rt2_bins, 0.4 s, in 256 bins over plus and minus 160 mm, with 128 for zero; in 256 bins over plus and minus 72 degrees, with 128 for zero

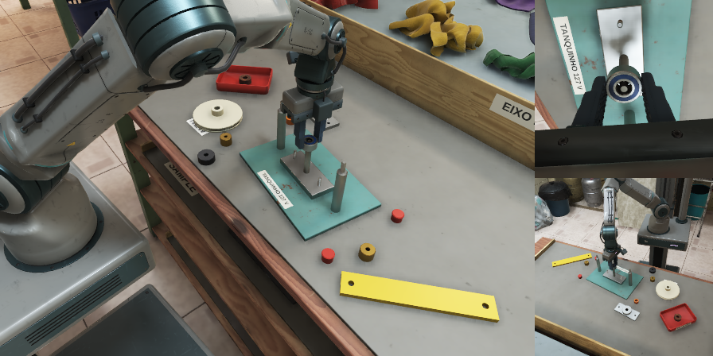R 539 -173 127, 0 0 -100, 96 -28 0, 35. Base. Camera 15 -579 661, 50 51 -70, 71 -70 0

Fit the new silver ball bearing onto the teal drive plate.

0 128 128 125 128 128 128 255 128 128 128
